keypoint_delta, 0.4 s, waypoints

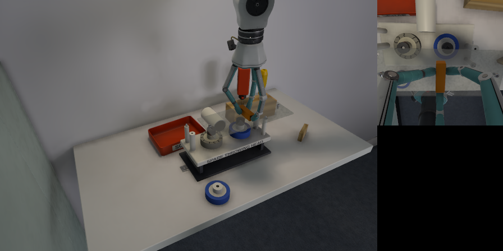R 146 397 621, 3 100 2, 100 -3 -7, 32, tips 0 -14 200, 13 9 201, -34 19 200. Base. Camera 586, -3 58 81, 100 4 0

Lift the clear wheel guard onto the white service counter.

R577544454515500496486500498t500511497i491490496m506496499 B500500500
